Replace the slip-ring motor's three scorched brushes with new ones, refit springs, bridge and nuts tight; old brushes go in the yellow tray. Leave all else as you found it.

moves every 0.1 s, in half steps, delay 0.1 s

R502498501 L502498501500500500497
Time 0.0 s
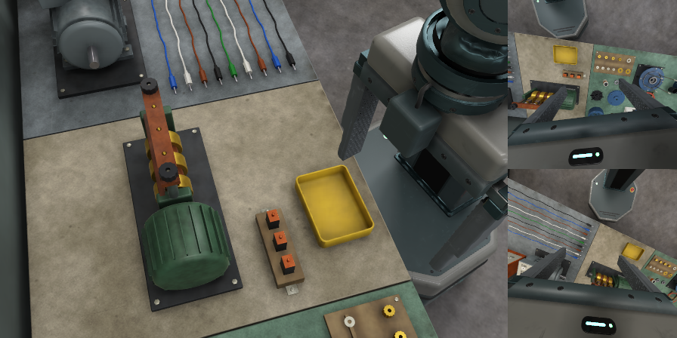C558 R512595422500600500551500414128e481543500 L533608307500600500551500414128e611555276

R503498511 L493496508
R503498523 L477492514500502500490
R503498549 L450492528500506500500
R504498578 L421494546500510500486
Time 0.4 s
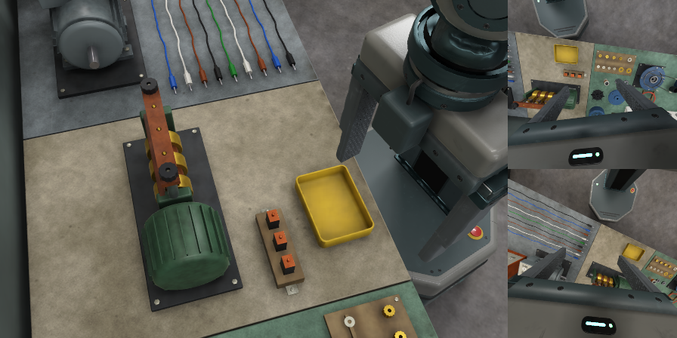C558 R512595426500600500551500414128e481544503 L529608309500600500550500413115e607554277

R506500602 L396500559499512502500
R508500615e530530609 L385508566499514502485e382494555
R508500617e536534613 L382514567499516502500e382498564
R509498613e540538608 L383522565499518502485
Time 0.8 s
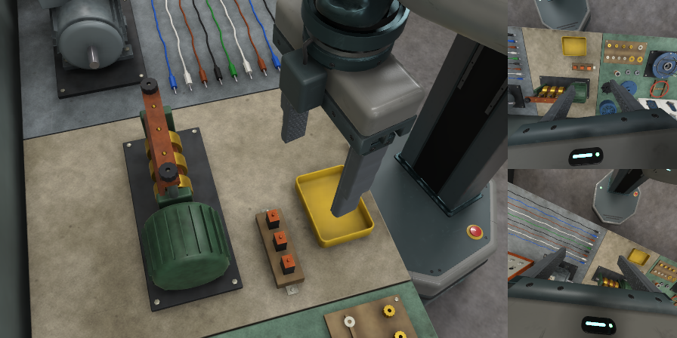C558 R513595441500600499551499414128e484548516 L512608318501600500544500410086e593553283

R508498594e535538589 L384530563499518502500
R507498570 L385536561499518502486
R506498541 L389546559499518502500
L393556557501518503490
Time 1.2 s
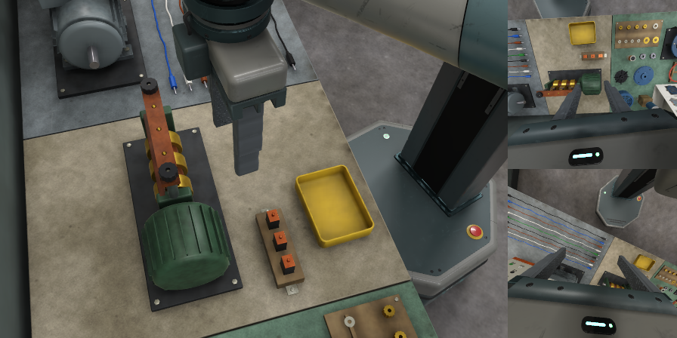C558 R514596457500600499551499414128e491554534 L492614329501600500534500406057e572555296

L401568552501518503500
L412580545501516503497
L435578533499512502500
L461568521498508503500
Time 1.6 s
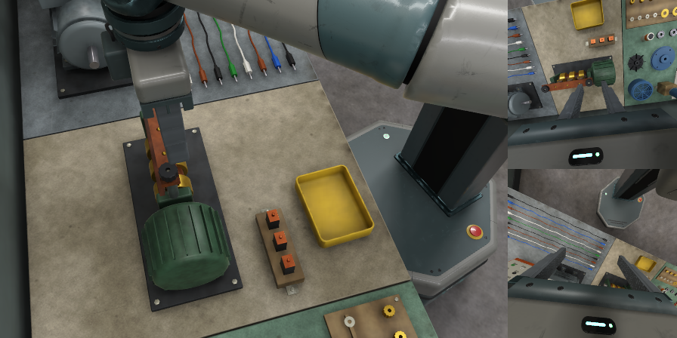C558 R514596459500600500551500414128e492555536 L474626338501600501524500403044e556562309

L483544508
R505498499
L503506499
hold
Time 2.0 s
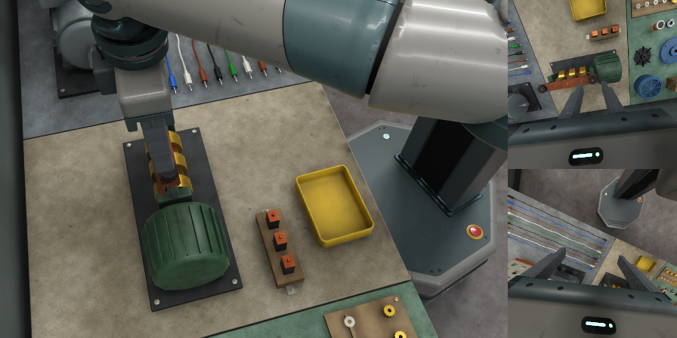C558 R514595459500600500551500414128e492555535 L471634340500600500521500402044e552568313

hold
hold
hold
hold
R507496497 L507496497
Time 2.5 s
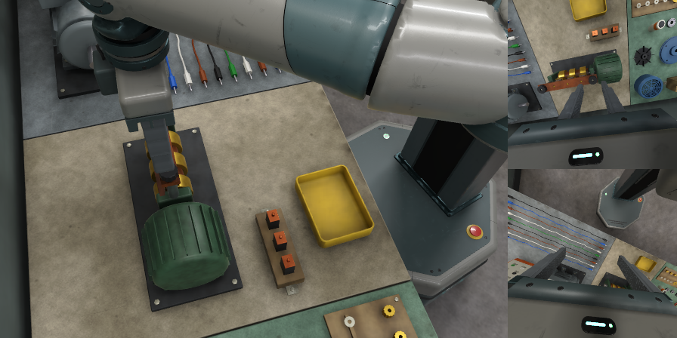C558 R514596459500600500551500414128e492555536 L470634340500600500521500402044e552568313

hold
R505496499 L505496499
hold
hold
L504508500500508500500
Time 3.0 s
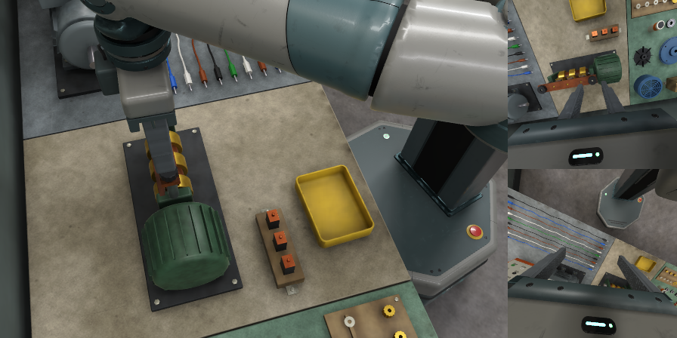C558 R514595459500600500551500414128e492555535 L471634340500600500521500402044e552568312

L505522499500518500496
L505538499500530500500
L505548499500534500500
L505552499500526500500
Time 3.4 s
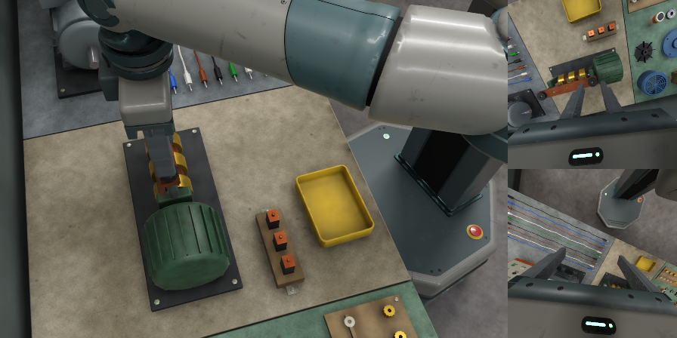C558 R514595459500600500551500414128e492555535 L471639340500600500507500400040e552571311

L505548499500514500500
L503534499
L503522499
hold
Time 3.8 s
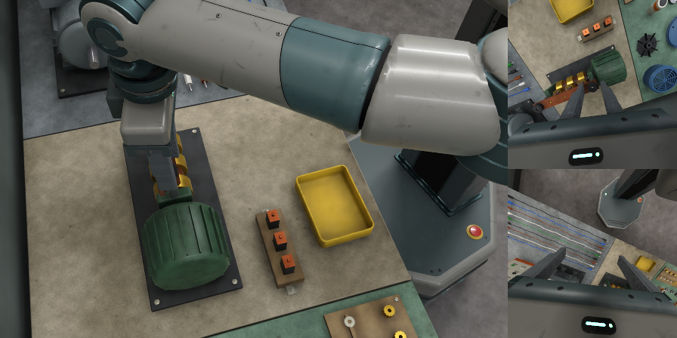C558 R514595458500600500551500414128e492555535 L471646340500600500501500400040e552575311

hold
hold
L503498499500500500493
hold
hold
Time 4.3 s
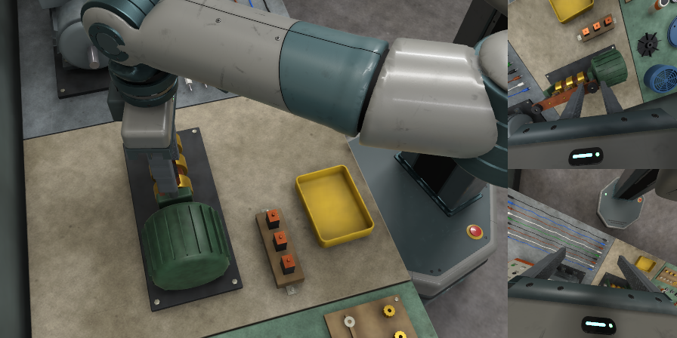C558 R514595459500600500551500414128e492555535 L471647340500600500501500400033e552576311

hold
L504498500502500501467
hold
hold
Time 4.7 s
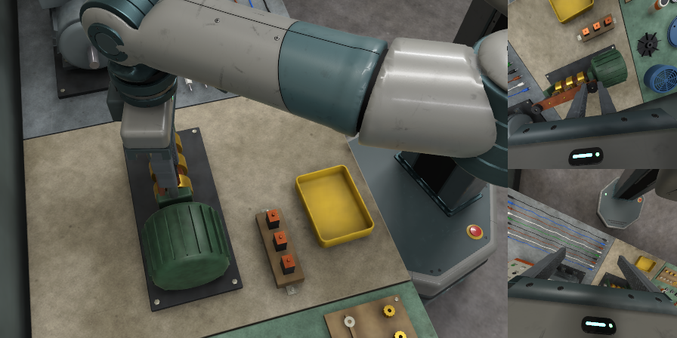C558 R514595459500600500551500414128e492555535 L471647340500600500501500400025e552576311

L504498500500500500500
hold
hold
L504498500500454500500e496494507
L504498500500408500500
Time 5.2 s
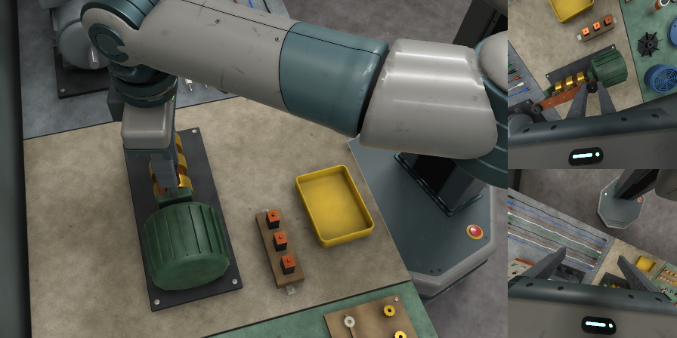C558 R514595458500600500551500414128e492555535 L471647340500600500502500400024e552576311

L504496500500374500500
L504496498500366500500
L504496498500364500500
L504496498500364500500
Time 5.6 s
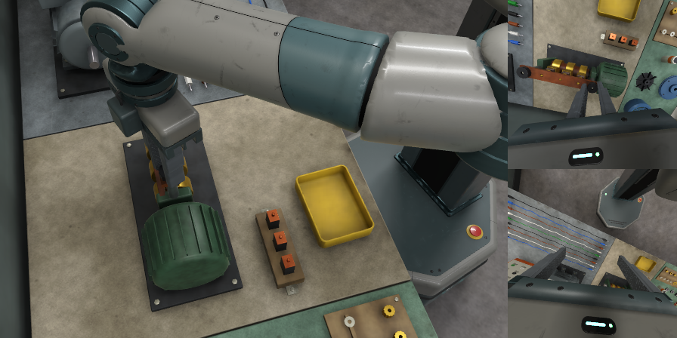C558 R514595459500600500551500414128e492555535 L471647340500600500568500426024e552574311

L504496498500364500500
L505496499500364500500e498486508
L505496499500364500500
L505494499500364500500
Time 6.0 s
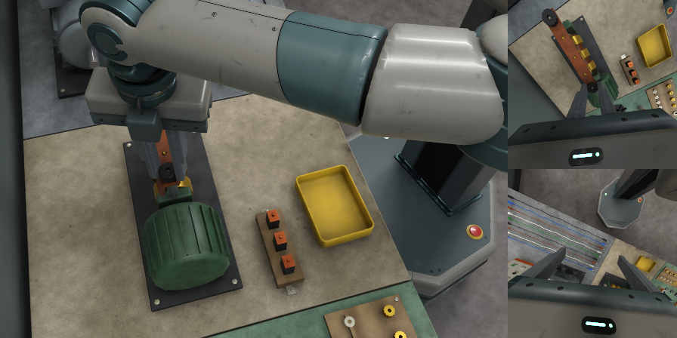C558 R514595459500600500551500414128e492555535 L471647340500600500600500510024e552571312

L505494499500362500500
L505494499500362500500
L505494499500364500500
L507494497500364500500e497482510
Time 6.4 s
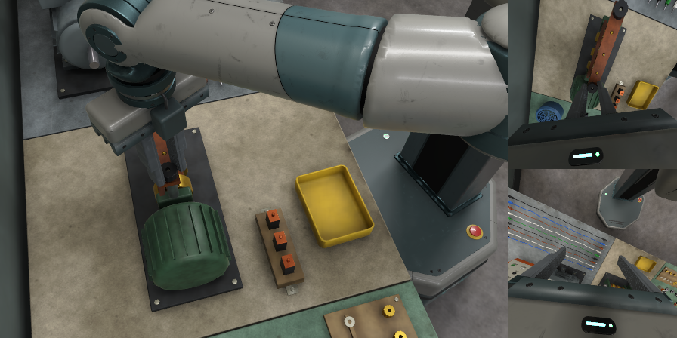C558 R514595459500600500551500414128e492555535 L471647340500600500568499574024e552570312

L507494500498364499500
L507494500498364499500
L507494500498364499500
L507492500498364499500
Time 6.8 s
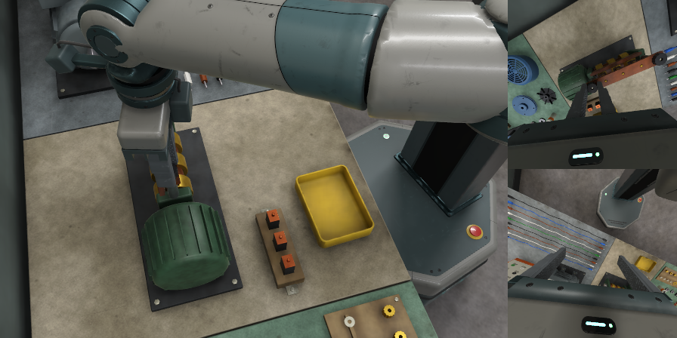C558 R514595458500600500551500414128e492555535 L471647340500600500482500598024e552566314

L507492500500364500500
L507492500500364500500
L507492500500364500500
L507492500501364498500e493478519
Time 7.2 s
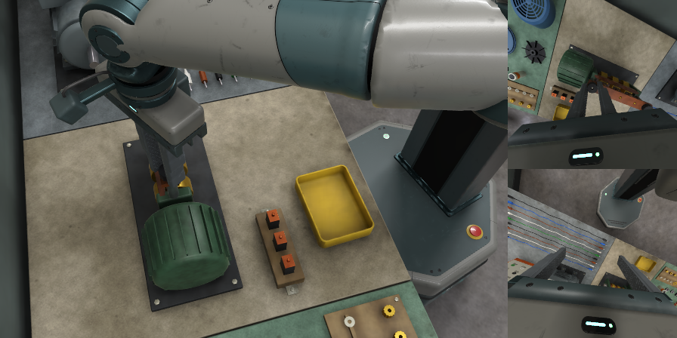C558 R514595458500600500551500414128e492555535 L471647340500600500421500562024e552563314

L507492500501362498500e493478519
L506492501500362500500e493478519
L506490501500364500500e493480519
R505498499 L506490501500372500500e492480521
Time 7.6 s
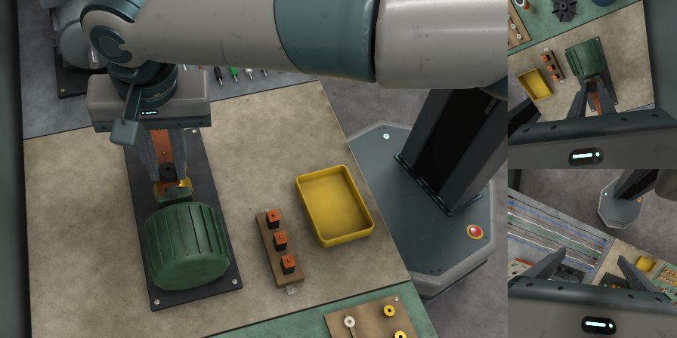C558 R514595458500600500551500414128e492554535 L471647340500600500404500473024e552558317

L506490501500410500500
hold
L504490500500484500500
hold
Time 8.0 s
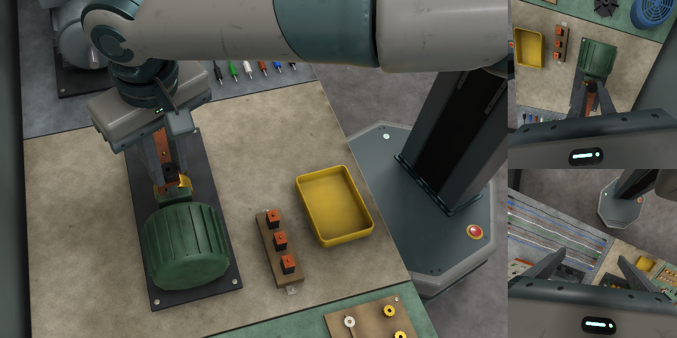C558 R514595458500600500551500414128e492554535 L471647340500600500421500438024e552556318

hold
L504490500500500500511
hold
hold
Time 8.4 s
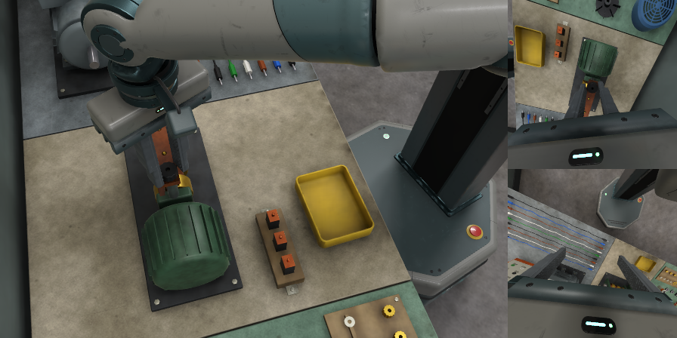C558 R514595458500600500551500414128e492554535 L471646340500600500422500437035e552556318

hold
L503500499500510500500
L503500499500548500500
L503500499500590500500
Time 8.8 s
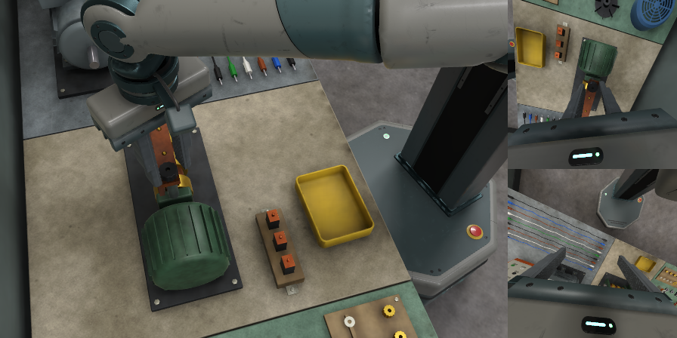C558 R514595458500600500551500414128e492555535 L471646340500600500417500444035e552556318

L503498499500620500500
L503500499500632500500
L505500499500636500500
L504500500500638500500
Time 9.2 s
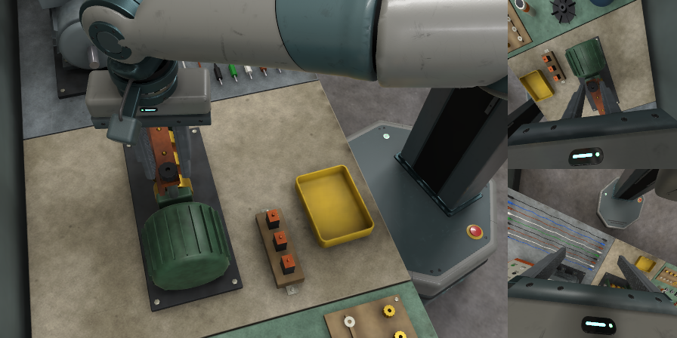C558 R514595458500600500551500414128e492555535 L471646340500600500401500517035e552560316

L504500500500638500500
L503498499500636500500
L504498498500636500500e497520498
L503498499500636500500
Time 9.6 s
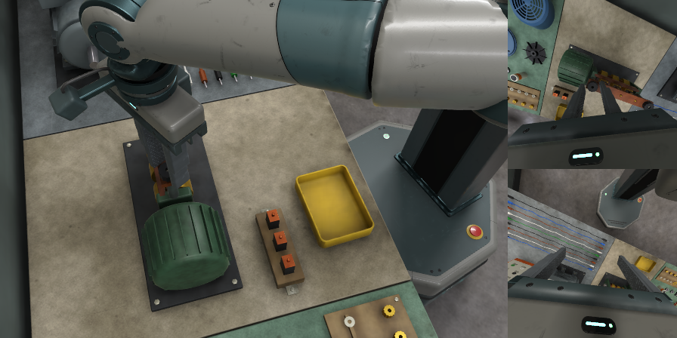C558 R514595458500600500551500414128e492555535 L471646340500600500438500578035e552564314

L503498499500636500500
L503498499500636500500
L503500499500636500500
L503500499500638500500
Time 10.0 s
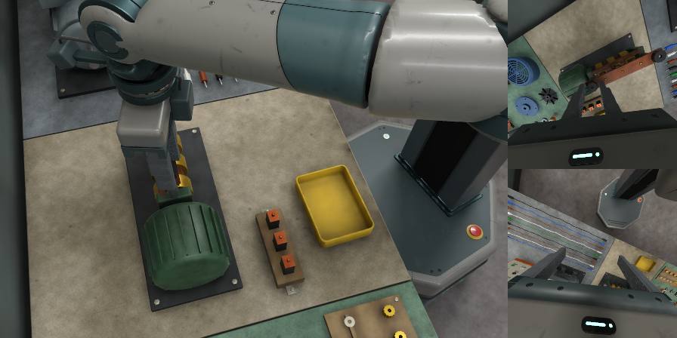C558 R514595458500600500551500414128e492555535 L471646340500600500525500597035e552568313

L503498499500638500500
L504498500500636500500
L504498500500636500500e498514499
L503500499500636500500
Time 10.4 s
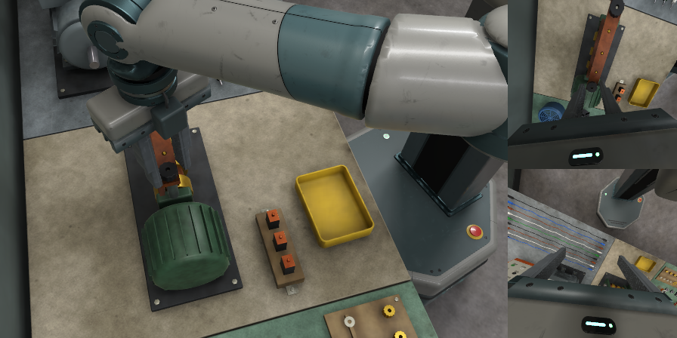C558 R514595458500600500551500414128e492555535 L471646340500600499589500546035e552570312

L503498499500636500500
L503500499500636500500
L503498499500636500500
L504500498500638500500
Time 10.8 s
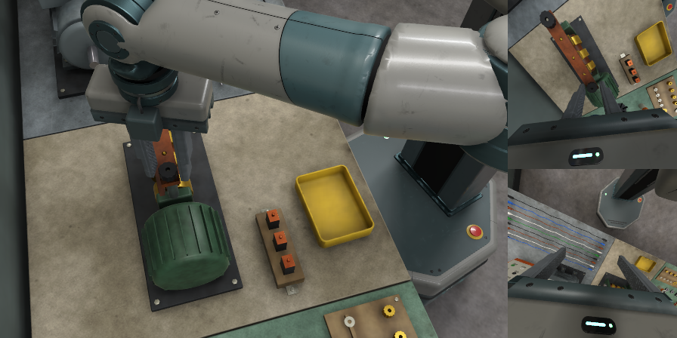C558 R514595459500600500551500414128e492555535 L471647340500600500597500476035e552572312

L503498499500638500500
L503498499500636500500e495510504
L504500500500636500500
L504500500500628500500
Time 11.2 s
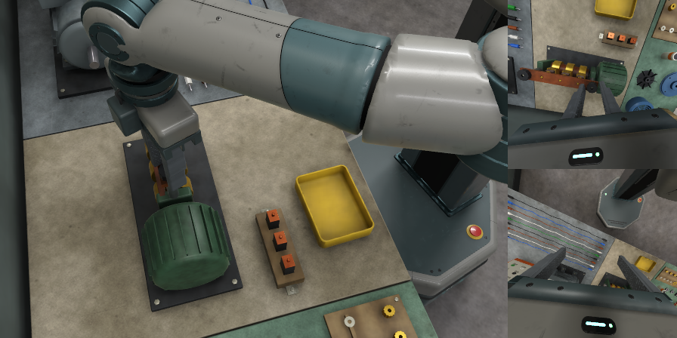C558 R514595458500600500551500414128e492555535 L471647340500600500538500408035e552574311

L504498500500592500500
L503498499
hold
L503498499500502500465
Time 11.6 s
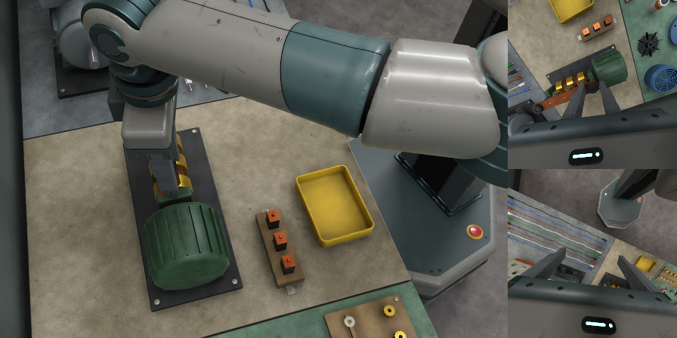C558 R514595458500600500551500414128e492555535 L471647340500600500499500400035e552576311

hold
hold
hold
L503498499500492500500
L503498499500454500500
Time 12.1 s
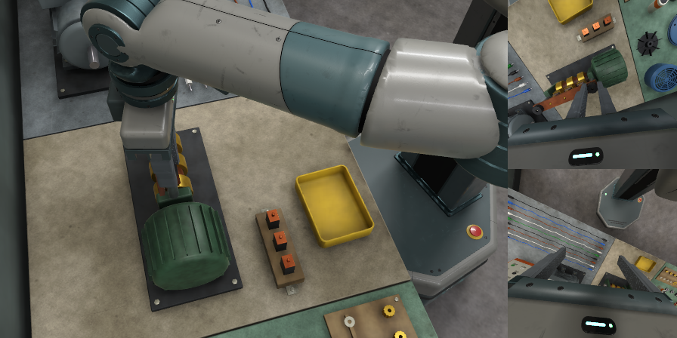C558 R514595458500600500551500414128e492555535 L471647340500600500499500400024e552576311

L503496499500410500500
L503496499500380500500
L503496499500368500500e499488506
L504496498500364500500
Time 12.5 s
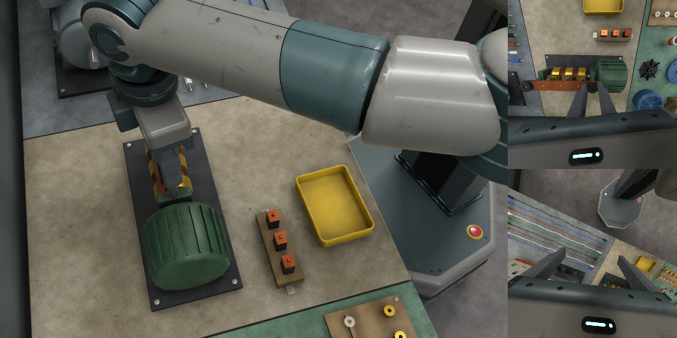C558 R514595459500600500551500414128e492555535 L471647340500600500558500419024e552574311

L504496498500364500500
L504496498500364500500
L504496498500362500500
L504496498500362500500
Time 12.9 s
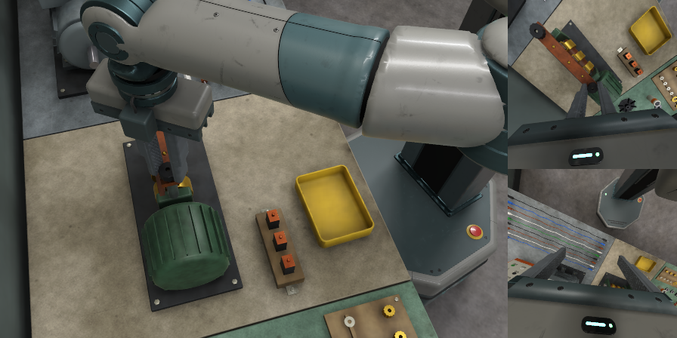C558 R514595459500600500551500414128e492555535 L471647340500600500599500488024e552572312

L507494497500362500500e495486509
L507494497500364500500
L507494497500364500500
L507494497500364500500
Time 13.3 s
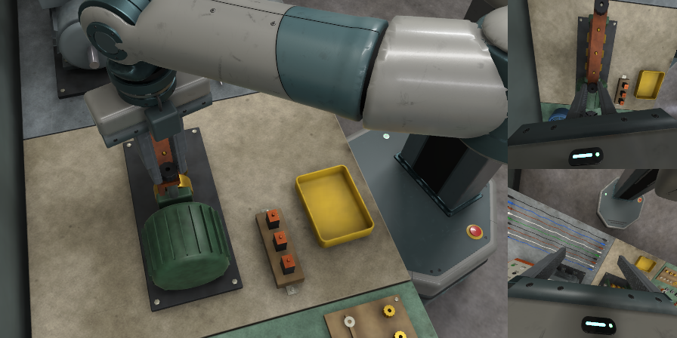C558 R514595459500600500551500414128e492554535 L471647340500600500576500565024e552570312

L507494497500362500500
L508494498500362500500e495482511
L508494498500362500500
L508494498500364500500
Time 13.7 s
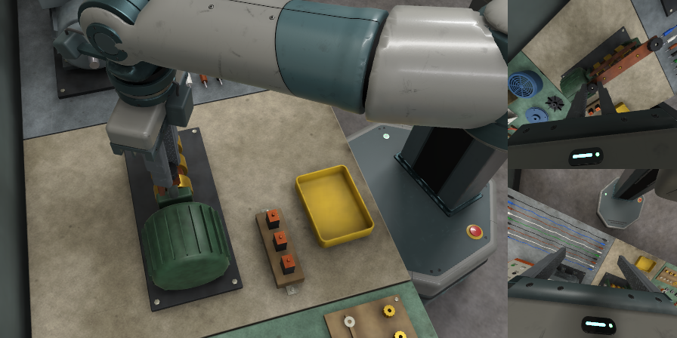C558 R514595458500600500551500414128e492554535 L471647340500600500513500599024e552568313

L507494500501364498500
L507492500501364498500
L509492501501364498500
L509492501500362500500
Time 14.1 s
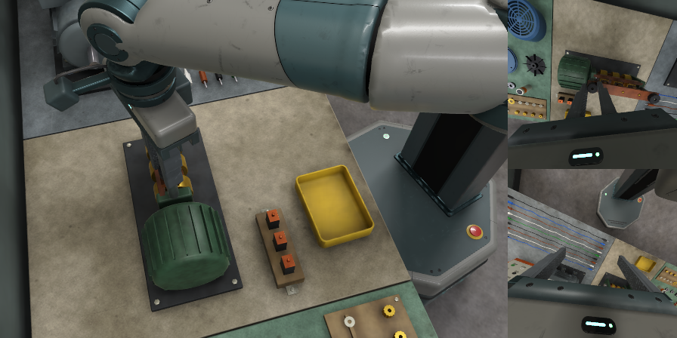C558 R514595458500600500551500414128e492554535 L471647340500600500436500577024e552565314

L509492501500362500500e495478516
L506492501500364500500e496476518
L506492501502364501500
L506492501502364501500
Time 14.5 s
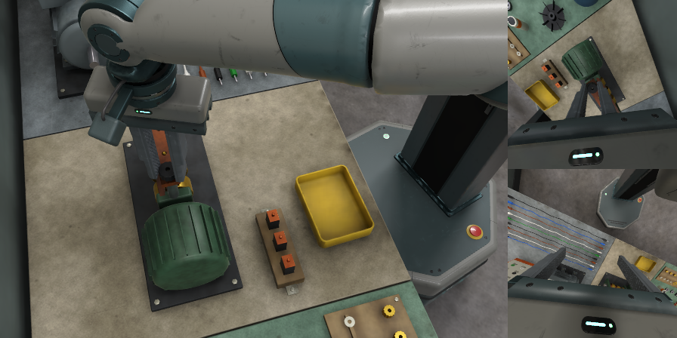C558 R514595458500600500551500414128e492554535 L471647340500600500400500494024e552559316

L506492501502370501500
L506492501500410500500
L504492500500454500500
L504492500500484500500
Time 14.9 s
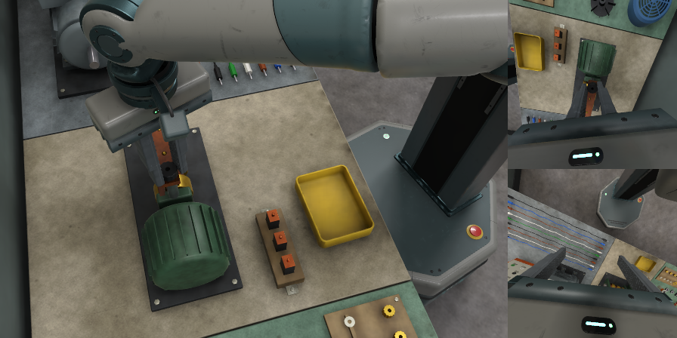C558 R514595458500600500551500414128e492554535 L471647340500600500419500441024e552557318

hold
hold
L504492500500500500510
hold
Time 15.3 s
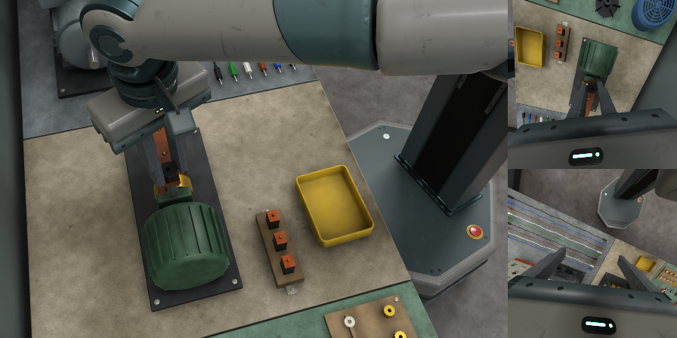C558 R514595458500600500551500414128e492555535 L471647340500600500422500438024e552557318

hold
L504498500
L503500499500508500500
L503500499500546500500
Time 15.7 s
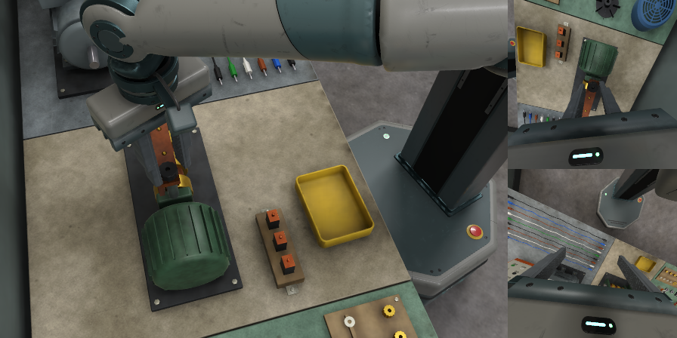C558 R514595459500600500551500414128e492555535 L471646340500600500422500438034e552556318

L503500499500590500500
L504500500500622500500
L503500499500632500500
L503498499500636500500
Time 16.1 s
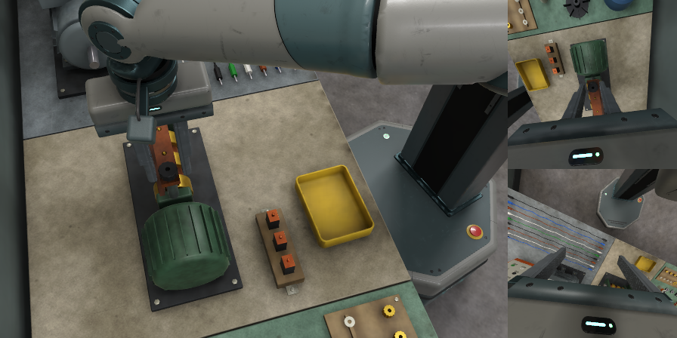C558 R514595458500600500551500414128e492555535 L471646340500600500401500486034e552559317

L503498499500636500500
L503498499500636500500
L505498499500636500500e498520496
L504500500502636501500
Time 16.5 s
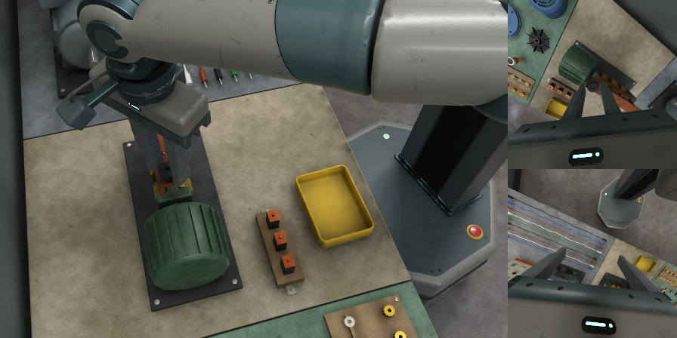C558 R514595458500600500551500414128e492555535 L471646340501600500423501563034e552563315

L503498499502638501500
L503498499500638500500
L503500499500636500500
L504500500500636500500
